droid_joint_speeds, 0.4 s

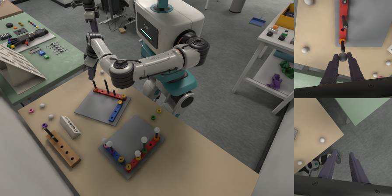R joints 80 92 -65 126 -81 102 62, 308 -400 226, 0 0 -100, -45 -89 0, 35. L joints 89 -1 -93 90 -105 76 55, 438 -132 142, 24 -19 -95, 62 79 -1, 25. Torso joints 346. Base. Camera 489 645 804, -30 -56 -77, -88 47 0

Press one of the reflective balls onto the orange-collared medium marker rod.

[0.00, 0.00, 0.00, 0.00, 0.00, 0.00, 0.00, 0.73, -0.04, 0.00, -0.03, -0.02, -0.04, -0.04, -0.01, 1.00, 0.000, 0.000, 0.000, 0.000]
